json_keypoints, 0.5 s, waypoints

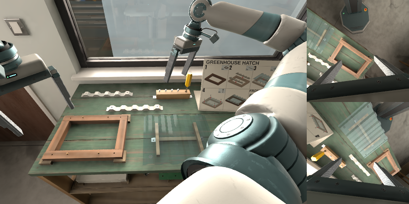R 425 -520 282, 11 21 -97, 0 98 21, 128. L 522 -30 326, 0 0 -100, 0 100 0, 128. Base. Head -45 44. Camera 112 -61 645, 51 -51 -70, -71 -71 0
{"right": {"points": [411.3, -545.0, 398.7, 424.9, -592.8, 266.8, 424.2, -447.9, 297.3]}, "left": {"points": [521.7, -29.9, 446.0, 521.5, 44.3, 326.2, 521.5, -103.7, 325.9]}, "base": [0.0, 0.0, 0.000], "head": [-0.786, 0.768]}

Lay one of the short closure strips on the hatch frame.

{"right": {"points": [514.0, -496.5, 353.0, 546.7, -535.7, 221.5, 501.6, -398.2, 252.6]}, "left": {"points": [521.8, -29.6, 446.1, 521.7, 44.5, 326.1, 521.7, -103.5, 326.0]}, "base": [0.0, 0.1, 0.000]}
